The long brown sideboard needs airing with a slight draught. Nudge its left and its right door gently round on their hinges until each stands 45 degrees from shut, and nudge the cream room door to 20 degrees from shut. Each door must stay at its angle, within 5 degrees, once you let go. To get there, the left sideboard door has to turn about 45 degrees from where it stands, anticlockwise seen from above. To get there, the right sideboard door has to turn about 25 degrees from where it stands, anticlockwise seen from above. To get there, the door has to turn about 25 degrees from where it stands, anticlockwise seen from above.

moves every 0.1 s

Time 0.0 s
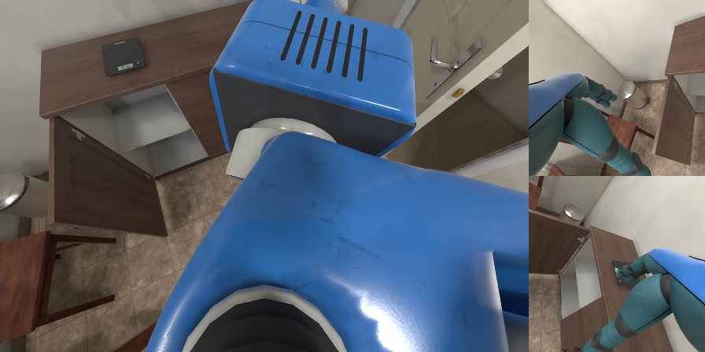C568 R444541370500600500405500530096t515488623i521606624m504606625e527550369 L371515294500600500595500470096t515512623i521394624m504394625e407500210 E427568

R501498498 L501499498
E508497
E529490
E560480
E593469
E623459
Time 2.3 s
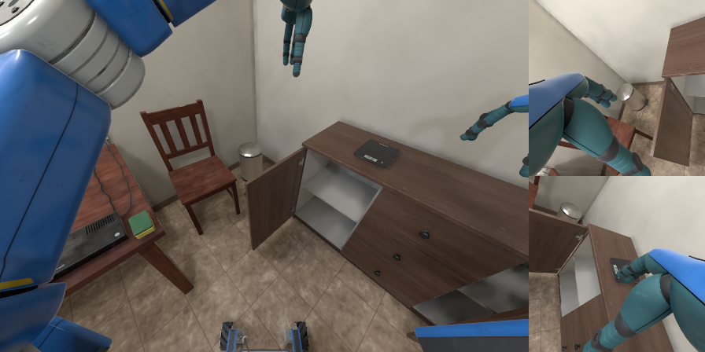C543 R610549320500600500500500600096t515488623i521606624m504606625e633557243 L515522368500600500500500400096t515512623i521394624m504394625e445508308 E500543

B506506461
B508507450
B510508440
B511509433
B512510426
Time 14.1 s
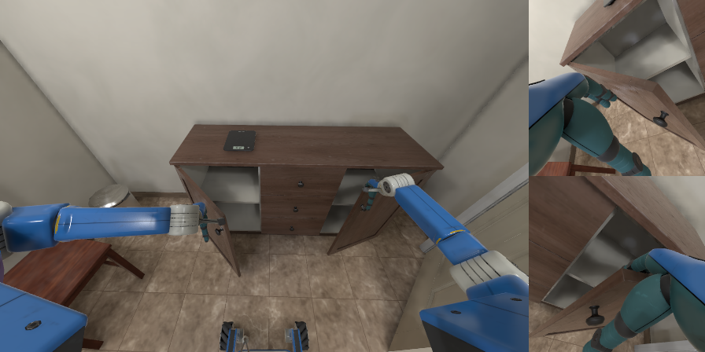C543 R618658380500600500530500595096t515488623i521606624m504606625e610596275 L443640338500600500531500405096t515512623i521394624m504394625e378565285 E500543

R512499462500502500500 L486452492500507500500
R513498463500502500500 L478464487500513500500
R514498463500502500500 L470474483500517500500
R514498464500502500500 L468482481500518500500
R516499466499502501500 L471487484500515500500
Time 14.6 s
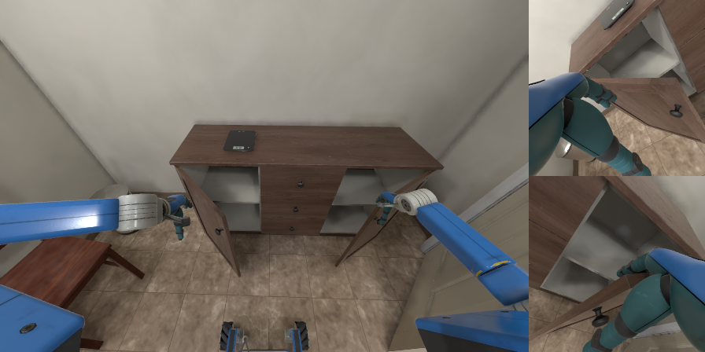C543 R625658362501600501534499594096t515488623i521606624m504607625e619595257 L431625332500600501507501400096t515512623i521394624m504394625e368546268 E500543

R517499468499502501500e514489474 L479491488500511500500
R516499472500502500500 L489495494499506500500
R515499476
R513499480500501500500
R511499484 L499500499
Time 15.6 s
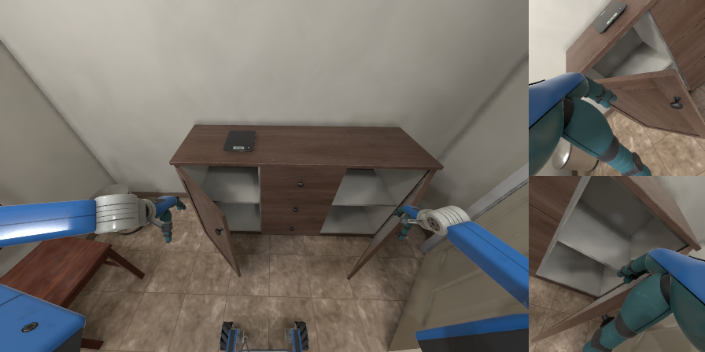C543 R635658346500600500537500593096t515488623i521606624m504607625e626589242 L427624330500600500500500400096t515512623i521394624m504394625e365540259 E500543

R493494507
R487487513499500500500
R487471512
R492456506
R493445500 L500498499
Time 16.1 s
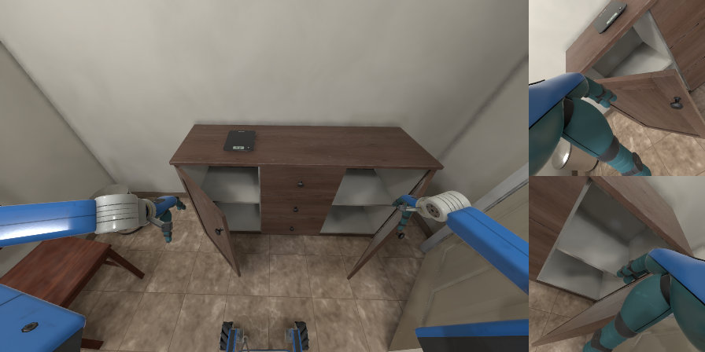C543 R631645350500600499537501593096t515488623i521606624m504607625e627586245 L427624330500600500500500400096t515512623i521394624m504394625e365540259 E500543

R487445495500499500500
R472456489500496500500
R457470484500492500500
R448483481500490500500
R445489480500490500500
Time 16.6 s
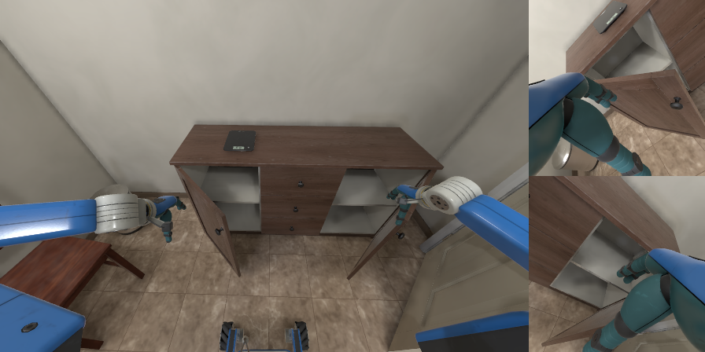C543 R612628344501600500527500596096t515488623i521606624m504607625e631577241 L427624330500600500500500400096t515512623i521394624m504394625e365540259 E500543

R444493480500491501500e501498497
R444493480499490501500e500500501
R445493480499490501500e498504504
R444493480500490500500e497509506
R444493480500491500500e495512511
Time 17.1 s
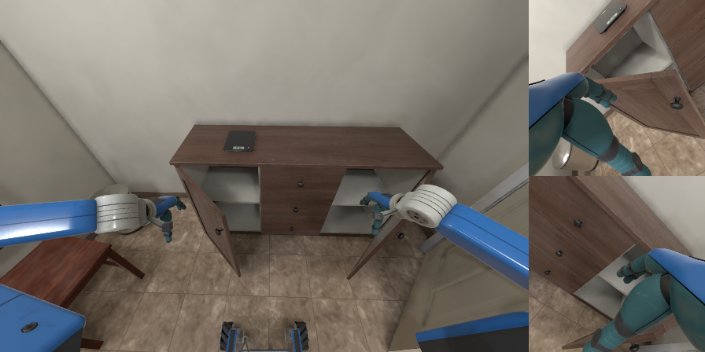C543 R584626335501600500510500599096t515488623i521606624m504607625e630578241 L427624330500600500500500400096t515512623i521394624m504394625e365540259 E500543

R447494481500491501500e494513513
R456494485500492501500
R467496488500494501500
R483497493
R494498497
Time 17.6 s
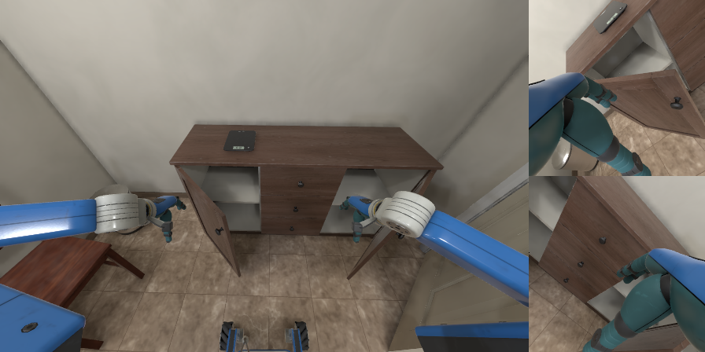C543 R567624329500600500501500600096t515488623i521606624m504607625e628583246 L427624330500600500500500400096t515512623i521394624m504394625e366540259 E500543

hold
L500499499
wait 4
R500500499
hold
hold
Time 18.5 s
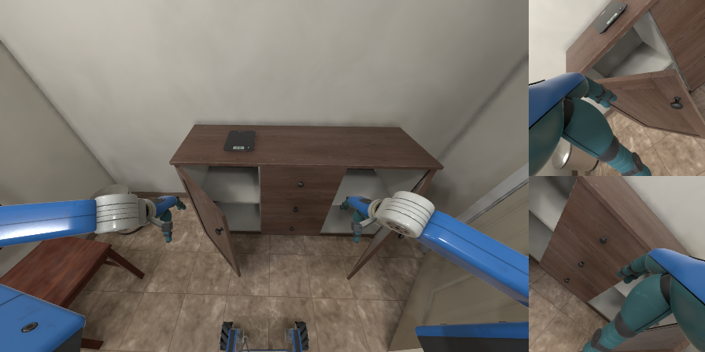C543 R567624329500600500501500600096t515488623i521606624m504607625e628584246 L427624330500600500500500400096t515512623i521394624m504394625e366540259 E500543

hold
B500500497
B502500489
B504500478
B506501467
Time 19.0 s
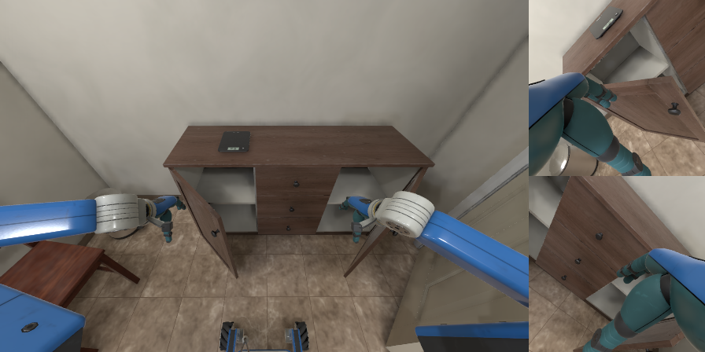C543 R567624329500600500501500600096t515488623i521606624m504607625e628584248 L427624330500600500500500400096t515512623i521394624m504394625e365540258 E500543

B508501456
R501499499 B510501446
B512501437
B513501430
B514501424
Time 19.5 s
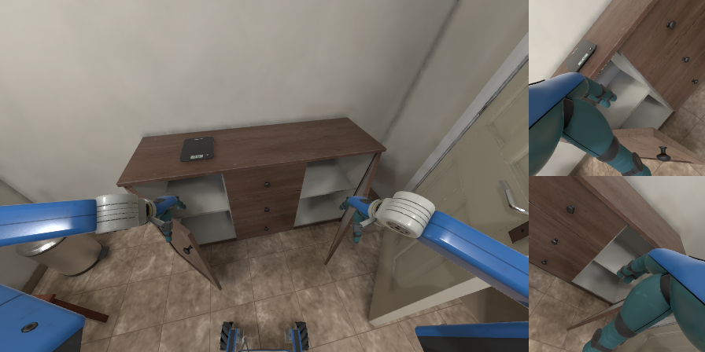C543 R567624329500600500501500600096t515488623i521606624m504607625e627583249 L427624330500600500500500400096t515512623i521394624m504394625e365540255 E500543

B515501420
B515501418
B515500417
B515500418
B514501423
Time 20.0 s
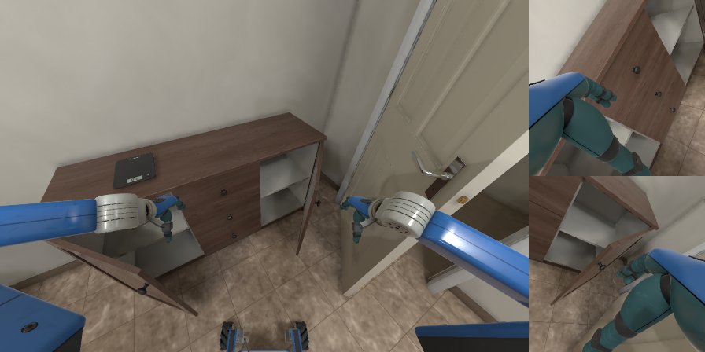C543 R567624329500600500501500600096t515488623i521606624m504607625e627583249 L427624330500600500500500400096t515512623i521394624m504394625e365540255 E500543

B513501428
B512501434
R500498499500500499500 B511501442
B508501452
B507500462
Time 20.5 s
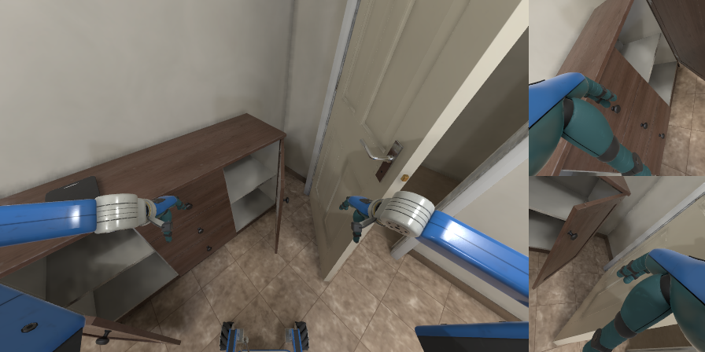C543 R567624329500600500501500600096t515488623i521606624m504607625e627583248 L427624330500600500500500400096t515512623i521394624m504394625e365540257 E500543

B505500473
B503500485
hold
R499498498500500500500
hold
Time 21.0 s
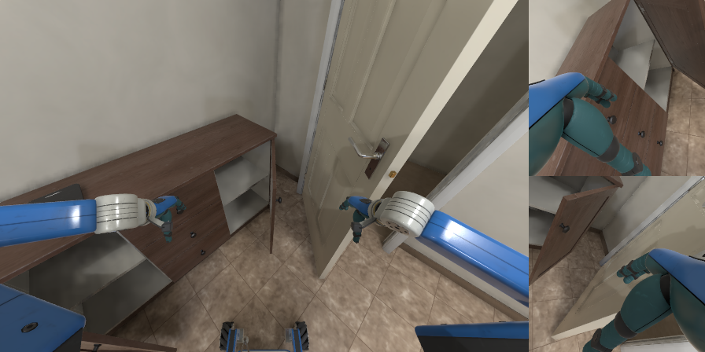C543 R567624329500600500501500600096t515488623i521606624m504607625e628583247 L427624330500600500500500400096t515512623i521394624m504394625e365540259 E500543

hold
hold
R500502506502504499500
R500506513505509498500
R500509520507514496500
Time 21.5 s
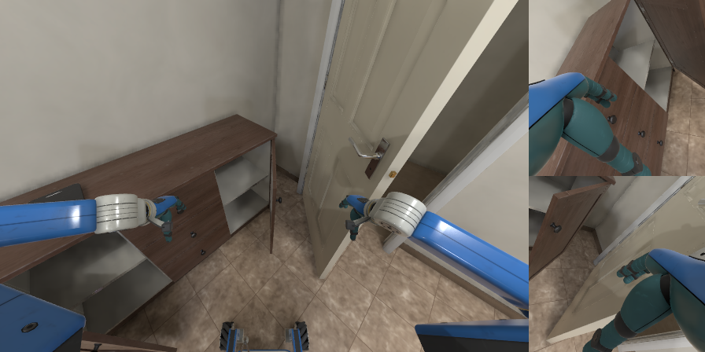C543 R567626333502600504509496600096t515488623i521606624m504607625e626587249 L427624330500600500500500400096t515512623i521394624m504394625e365540259 E500543

R500512523508516495500
R500512525509517495500
R500513526510518495500
R500512525510518495500
R500513525509517495500
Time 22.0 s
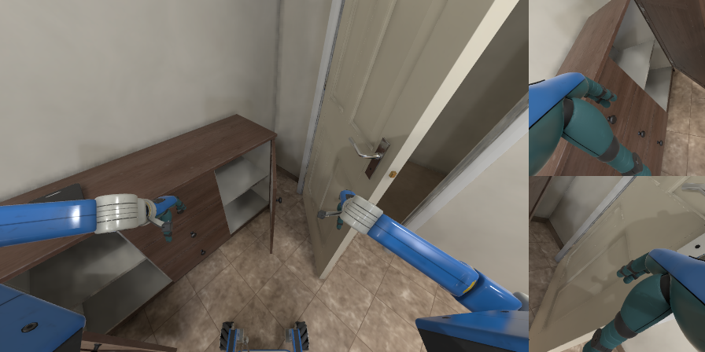C543 R568633346514598517537479590096t515488623i521606624m504607625e615601258 L427624330500600500500500400096t515512623i521394624m504394625e366540259 E500543

R500513525509517495500
R500513526509517495500
R499513526509517495500
R500513526509517495500e470513524
R500513525510517495500e470510524
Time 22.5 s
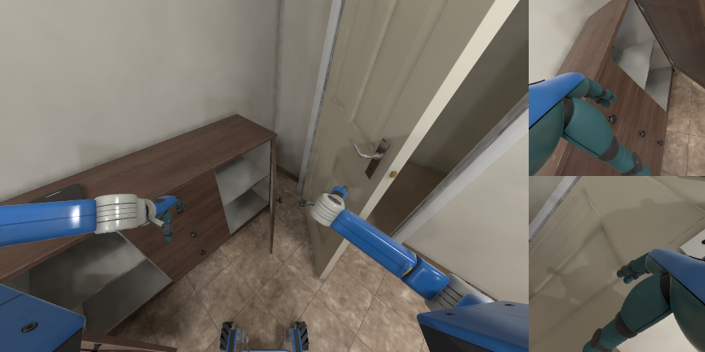C543 R569640360529593525560463571096t515488623i521606624m504607625e600610269 L427624330500600500500500400096t515512623i521394624m504394625e366540259 E500543

R501512526510517495500
R502511523509517496500
R504509520508516496500
R510507514506511497500
R516504509503505498500
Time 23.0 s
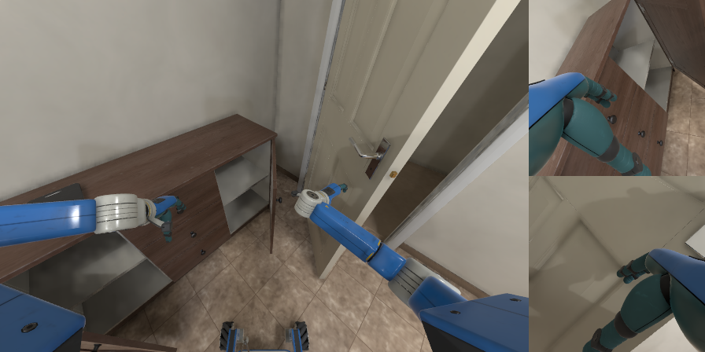C543 R572645370541587528572450549096t515488623i521606624m504607625e587613279 L427624330500600500500500400096t515512623i521394624m504394625e366540259 E500543

R521501504
R525500501
R530499498500499501500
R535499498500498500500e524492488
R541499498500498500500e527490487
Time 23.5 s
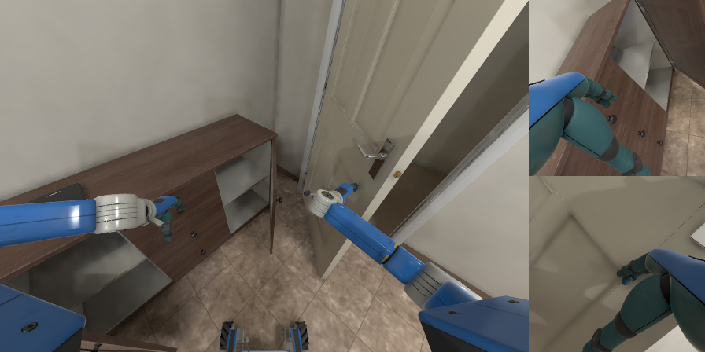C543 R586645371542586528570450550096t515488623i521606624m506602626e594611276 L427624330500600500500500400096t515512623i521394624m504394625e366540259 E500543

R545500498500497500500m497506499e527489485
R546500499500497501500m497506499e526489485
R544499500501497501500e523488487
R542499501501497500500m499503500
R541498503500497500500m500501500
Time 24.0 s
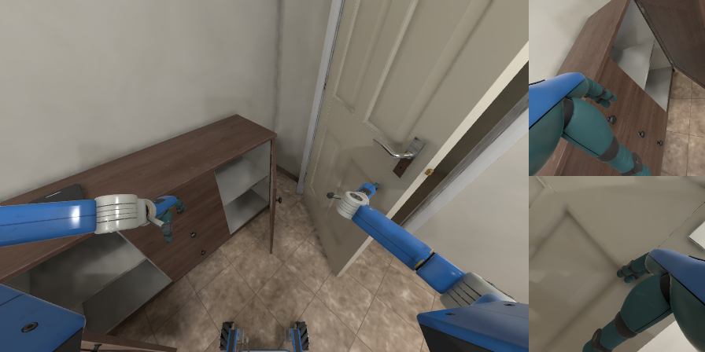C543 R606646372540586531568450553096t515488623i521606624m503608625e606606268 L427624330500600500500500400096t515512623i521394624m504394625e365540259 E500543

R540499504500497500500m501499500
R539498505500497500500m501498500
R536499504500497500500
R534498505500497500500e512488497
R532499505500497500500e510488499
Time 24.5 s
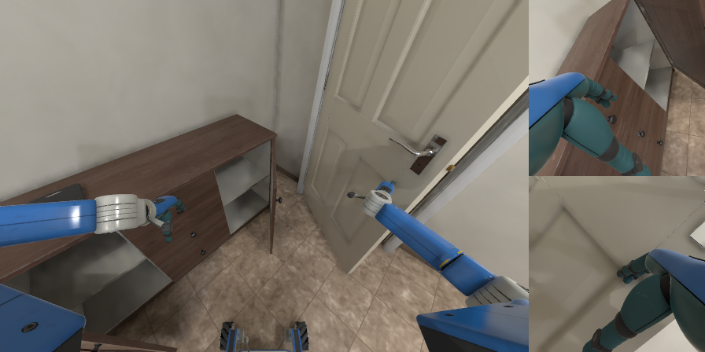C543 R625646375538587533565450557096t515488623i521606624m504606625e613600265 L427624330500600500500500400096t515512623i521394624m504394625e366540259 E500543

R530498506e508490500
R528498506501498500500e505492501
R527498506501498500500
R525498506500498500500
R523498505500498500500
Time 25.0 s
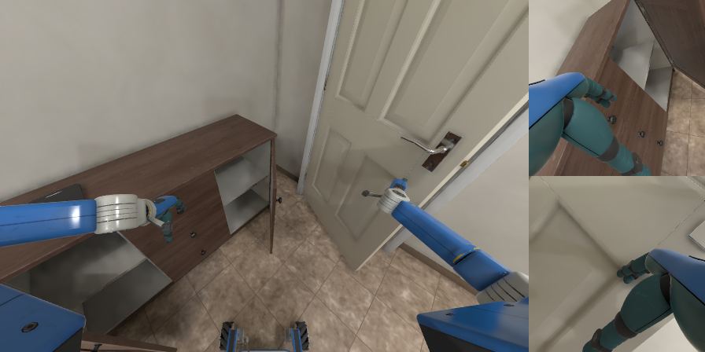C543 R639646378537587534563450560096t515488623i521606624m504606625e615596265 L427624330500600500500500400096t515512623i521394624m504394625e365540259 E500543

R521498505
R519498505501498500500
R517498505
R516498504500499500500
R513498504500499500500
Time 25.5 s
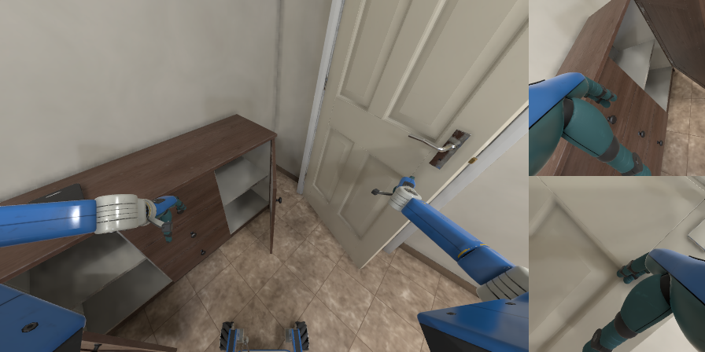C543 R648646381536587535561450561096t515488623i521606624m504606625e616594267 L427624330500600500500500400096t515512623i521394624m504394625e365540259 E500543

R512499503
R510499503500499500500
R508498503
R507498502500499500500
R505498501
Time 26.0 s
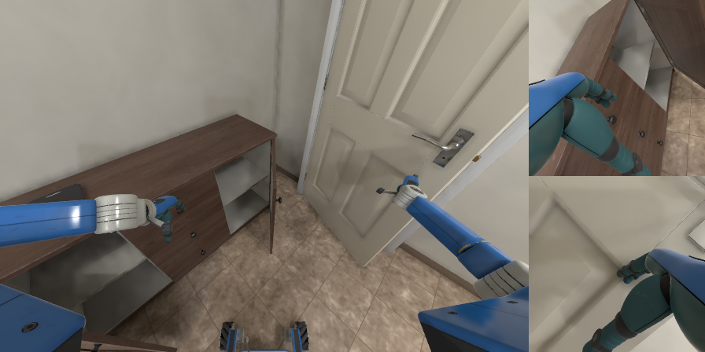C543 R653646383535587536560450562096t515488623i521606624m504606625e615593269 L427624330500600500500500400096t515512623i521394624m504394625e365540259 E500543

R503498500
hold
R500499499
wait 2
R491498492
R480498485501500500500e508501485
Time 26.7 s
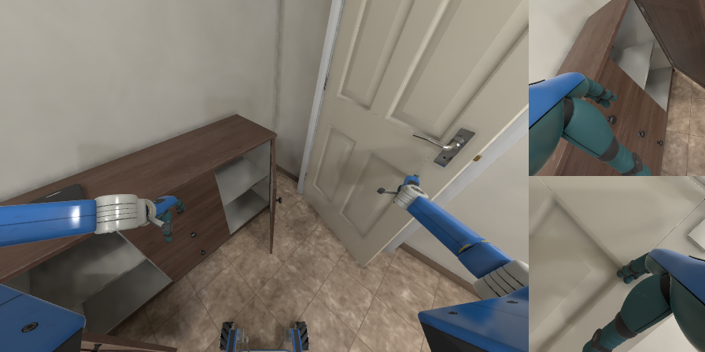C543 R652646382535587536560450562096t515488623i521606624m504606625e615593269 L427624330500600500500500400096t515512623i521394624m504394625e365540259 E500543

R469498477
R463498473
R458498470
R456498470
R457499470e502505482
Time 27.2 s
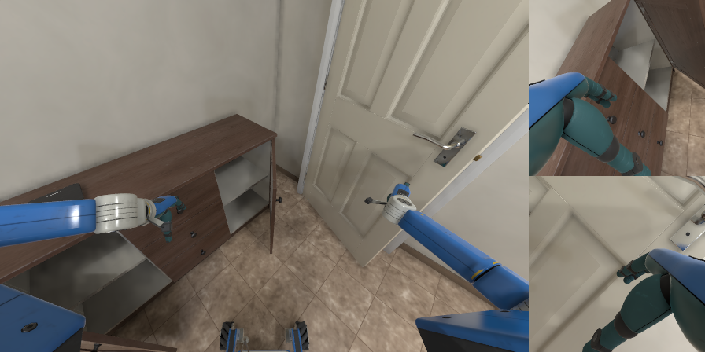C543 R633645369535586537560449562096t515488623i521606624m504606625e619595256 L427624330500600500500500400096t515512623i521394624m504394625e365540259 E500543

R460499472
R468499477
R477499483
R487499491
hold
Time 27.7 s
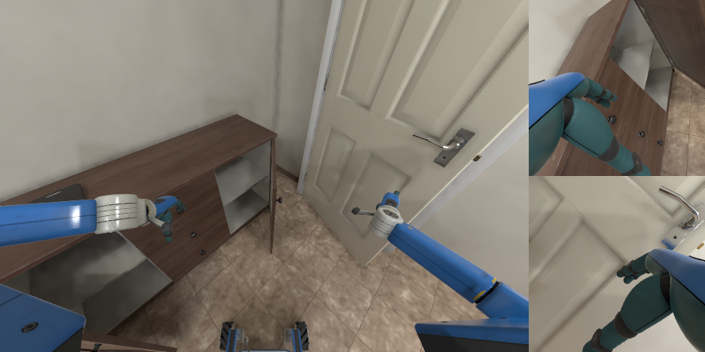C543 R619646359535586537560449562096t515488623i521606624m504606625e619598250 L427624330500600500500500400096t515512623i521394624m504394625e366540259 E500543

hold
hold
hold
hold
hold
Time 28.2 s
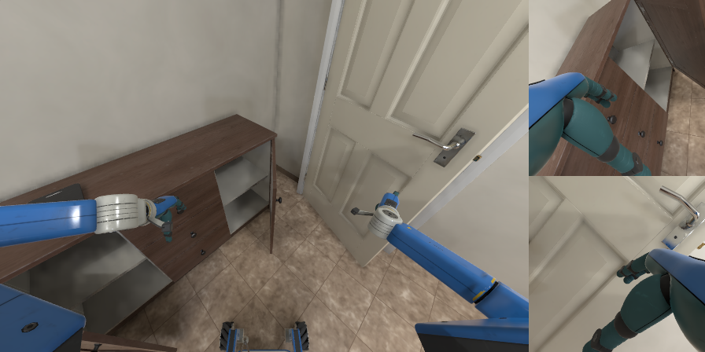C543 R619646359535586536560450562096t515488623i521606624m504606625e619598250 L427624330500600500500500400096t515512623i521394624m504394625e365540259 E500543

hold
hold
hold
hold
hold
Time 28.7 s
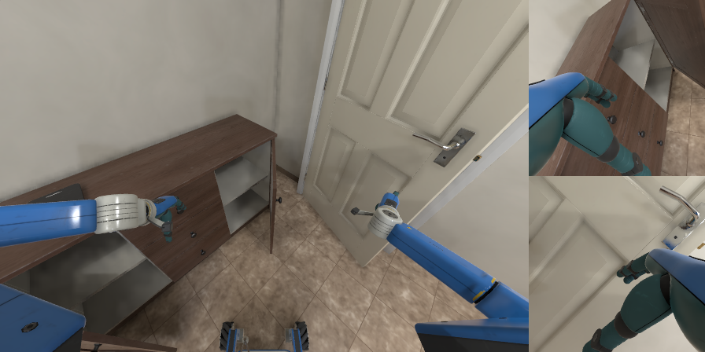C543 R619646359535586536560450562096t515488623i521606624m504606625e619598250 L427624330500600500500500400096t515512623i521394624m504394625e365540259 E500543

done
